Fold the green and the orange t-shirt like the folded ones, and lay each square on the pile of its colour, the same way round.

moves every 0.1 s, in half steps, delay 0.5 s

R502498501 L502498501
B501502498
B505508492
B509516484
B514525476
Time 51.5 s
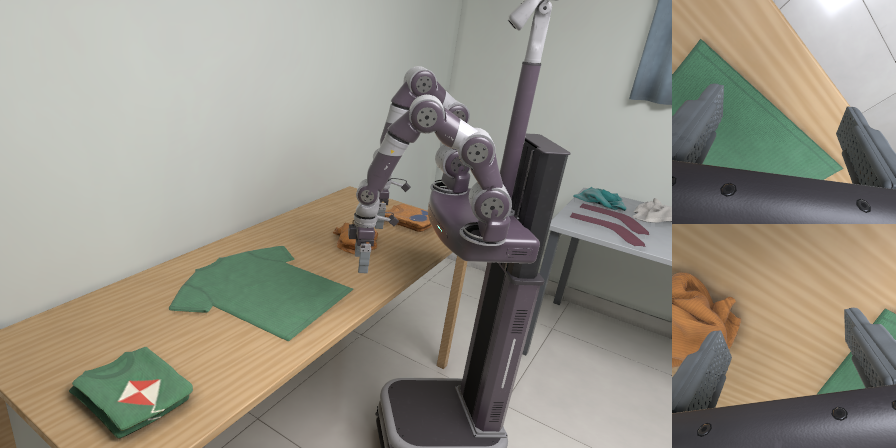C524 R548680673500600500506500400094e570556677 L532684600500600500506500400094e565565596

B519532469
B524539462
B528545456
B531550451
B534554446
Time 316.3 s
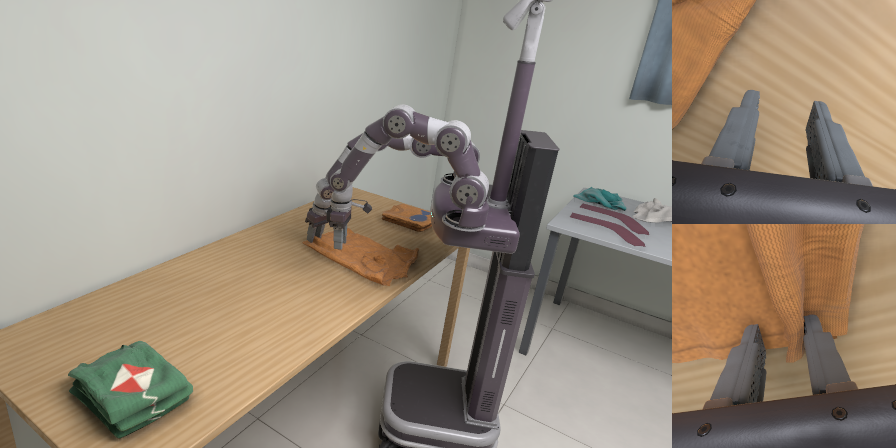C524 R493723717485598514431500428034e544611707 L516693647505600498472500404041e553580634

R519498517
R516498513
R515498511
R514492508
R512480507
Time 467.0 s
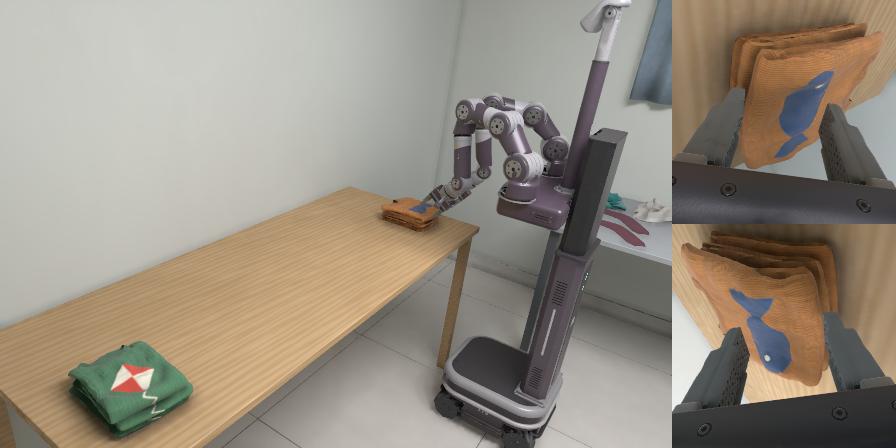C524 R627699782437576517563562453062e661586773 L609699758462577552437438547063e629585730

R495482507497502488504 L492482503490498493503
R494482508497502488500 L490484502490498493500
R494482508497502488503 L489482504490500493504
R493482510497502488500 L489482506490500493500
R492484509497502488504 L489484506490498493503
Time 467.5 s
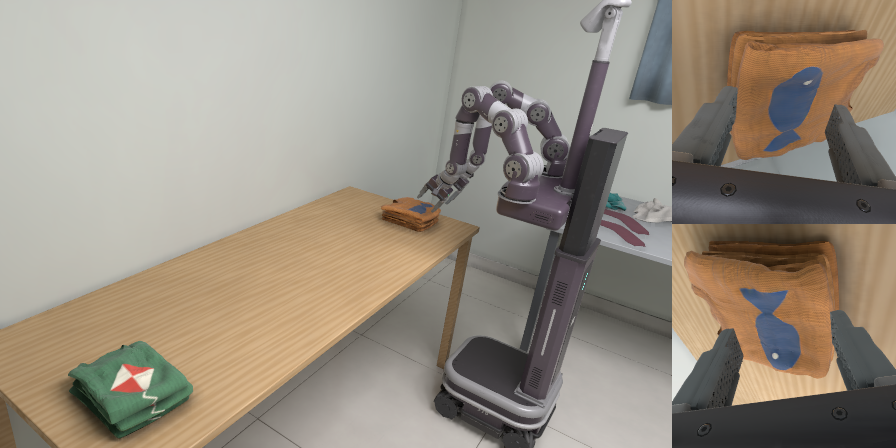C524 R626692784450585514570549448073e666574772 L607692759469586541430450552074e632574726

R492484509497502488500 L487484505490498493500
R493484512499502488503 L488486503490498493504
R492484514500504489500e491492505 L489486504492498494500e499498497
R492488509500502491503 L490488502493498495503
R494490504498500495500 L490488502493498497500
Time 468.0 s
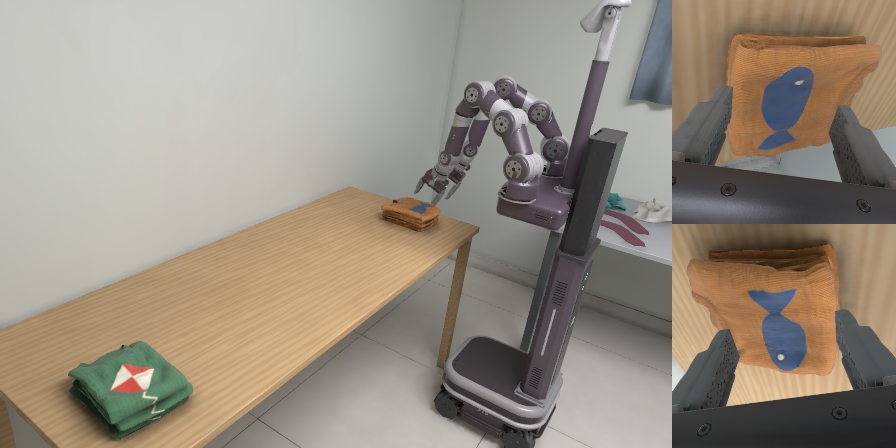C524 R624688786460591511574539445080e669570772 L604688760475591533427460555081e633570723

R496492505498500495504 L493492501495500498503
L495492502496500498500
R501496503499500497500
R501496503
hold
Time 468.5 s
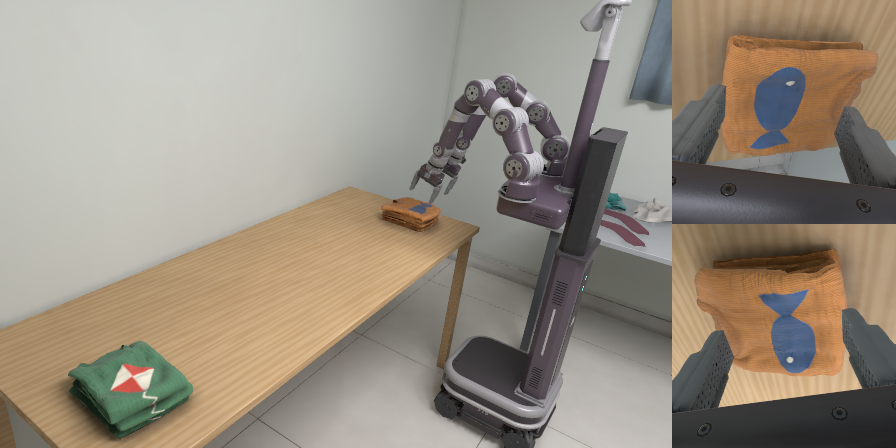C524 R621685789469594510576531443090e668567773 L601685762480595525424468557091e632568722

hold
hold
hold
Re498502499 Le505508493
Re498502499 Le510512487
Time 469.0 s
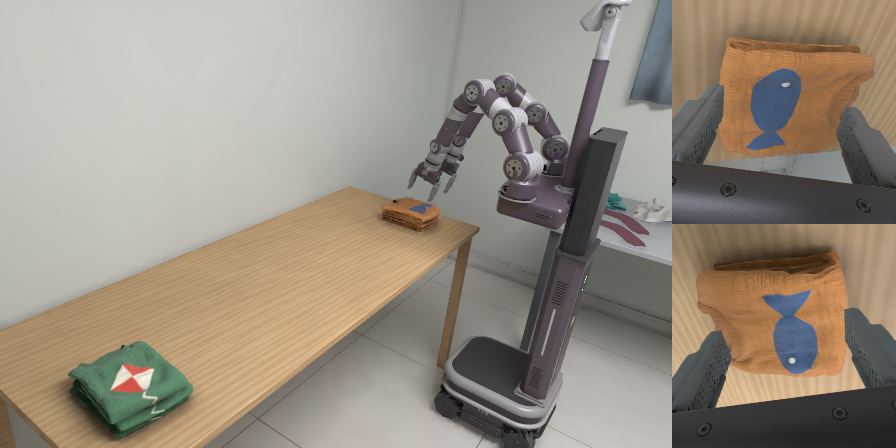C524 R620684790473596510577528443094e668567773 L599683762482596522423472558094e632568722

Re498502499 Le513516484
Re497500501 Le513516484
Re496500500 Le514518482
Re496500500 Le514520482
Re497498501 Le514520482
R503498499500502500500 L502498496
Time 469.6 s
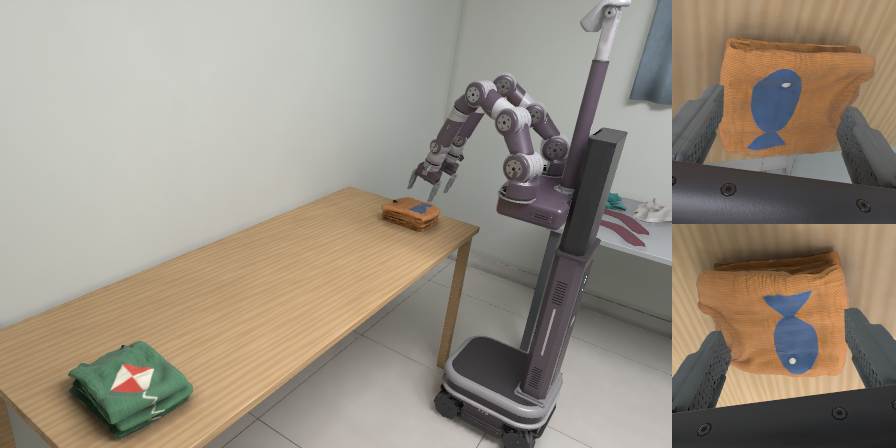C524 R620684791473596510577528443094e668567773 L599684762482596522423472558094e633569721

R506498501 L501498492500498500500
R513500501499502502500 L501498487
R520500504 L502498481501498503500
R525500507503500503500 L502500475503500503500
R530502507503500503500 L502502470503500503500
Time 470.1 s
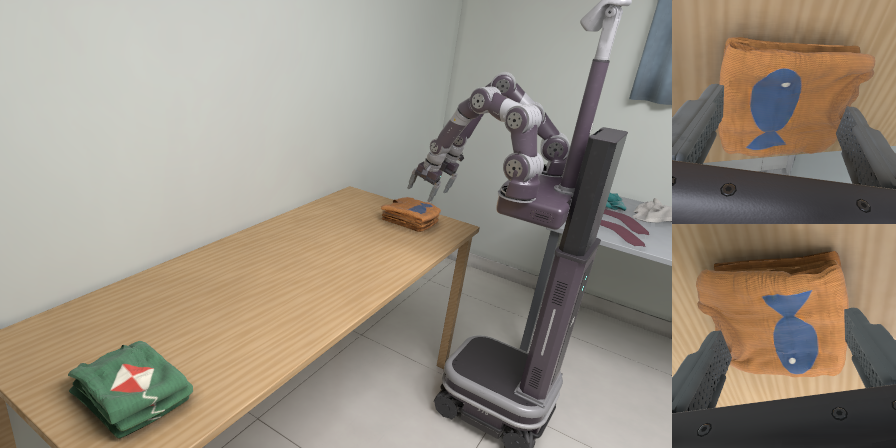C524 R620684791473596510577528443094e668567773 L599684762482596522423472558094e637574716

R534502506503500503500 L503502464502500505500
R540502509503500503500 L502502460502500505500
R544502510504500506500 L501502457501500507500
R545504511505502504500 L500502456501498507500
R545502513505502504500 L503502453501498507500
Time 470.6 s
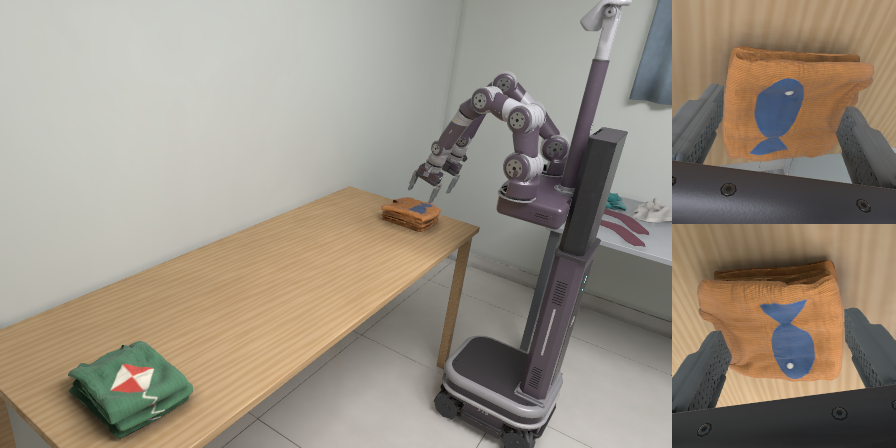C524 R624684792472595510576529442094e669566774 L599684758480595523423471557094e638573714

R547504512507500505500 L502502451503498508500
R547502512507500505500 L500502450503500508500
R548504510507500503500 L500504450501500507500
R541502511505502502500 L501502457499500506500
R534502508505502502500 L501502468499500506500
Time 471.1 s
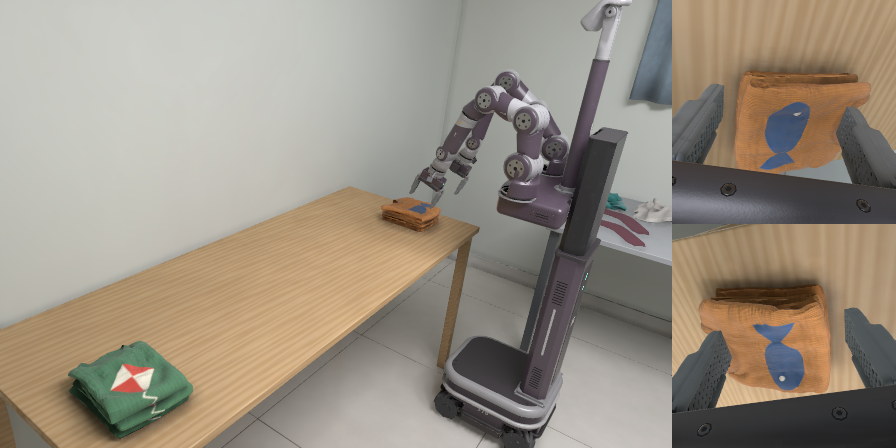C524 R635685794468594514574534443094e672564777 L600685747475594525424465555094e639571708

R527502508e504502506 L503500473e509502484
R530502507505500502500 L502500470500498504500e493490495
R534502508505500502500e500502509 L499502462499498508500e491488496
R538504508505502502500e505502509 L498502460499498508500e492490494
R537504510505502502500 L500502461499498508500e489492495
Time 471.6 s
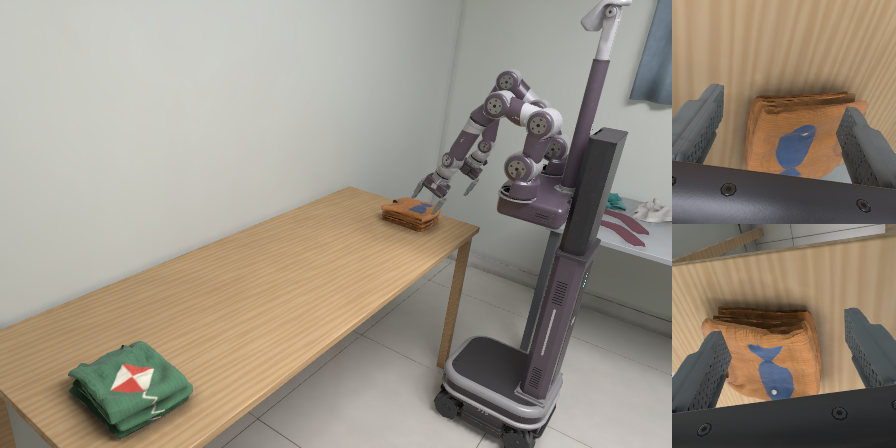C524 R646686798464591519573540444094e675564781 L600686735469591526427459555094e645573698

R532500507505500502500 L502502466e488492497
R526500505506500501500e500504509 L501502472498498505500e490494498
R520502504 L501502478e491496500
R515502505e502504505 L501500483498500504500e491496500
R510500502502502501500
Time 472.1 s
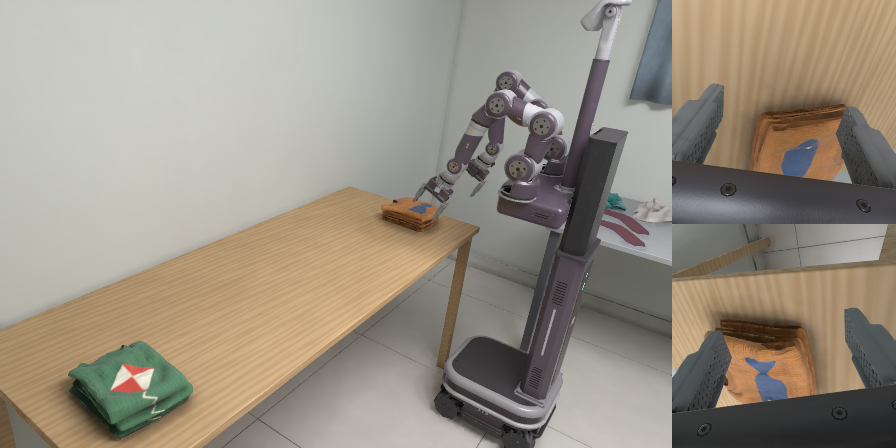C524 R654687800463590524571544446094e677565785 L600687727464590526428455554094e645572695

L502500496
hold
R501498498
Re530496481
hold
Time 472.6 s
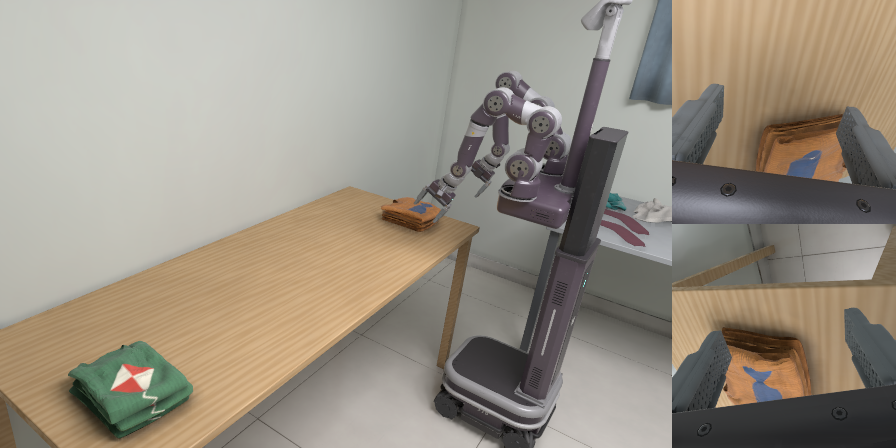C524 R660687801462589527571546447094e678567788 L600687721460588525430453554094e642571695

hold
hold
hold
hold
hold
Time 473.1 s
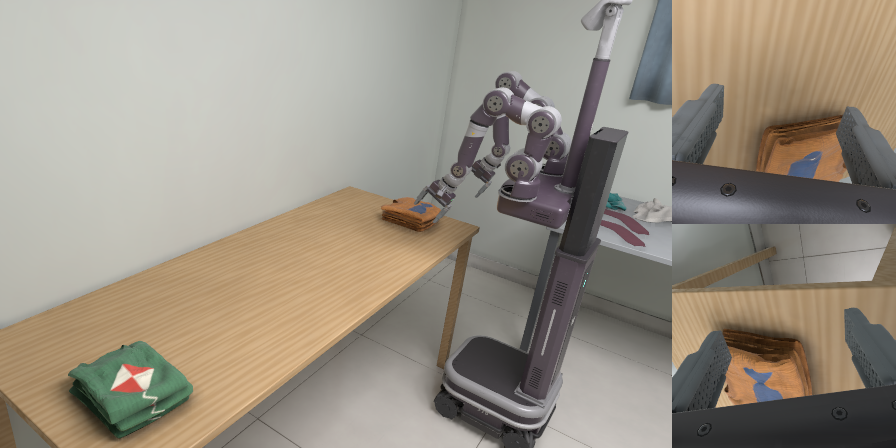C524 R660687801462588528570547447094e678567788 L600687721460588524430453554094e642571695

hold
hold
hold
hold
hold
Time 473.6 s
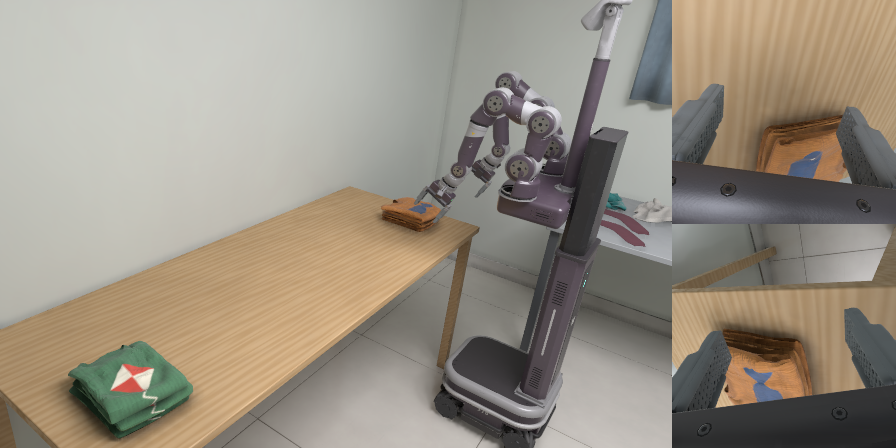C524 R660687801462588527571547447094e678567788 L600687721460588524430453554094e642571695

done
